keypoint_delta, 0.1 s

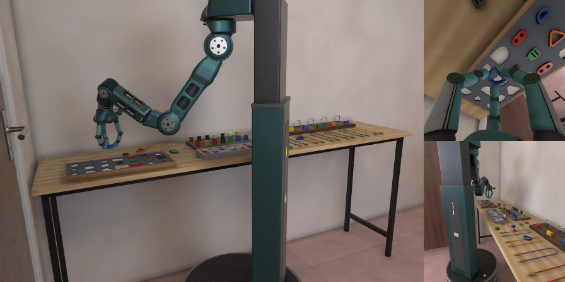R -438 332 1366, 1 100 0, 59 0 -81, 28, tips 0 -22 153, 19 11 153, -21 12 152. Base. Camera 426, -1 24 97, 100 3 0

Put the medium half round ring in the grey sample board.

R443499478504500487490500514t500502499i498499499m502499499 B500500500
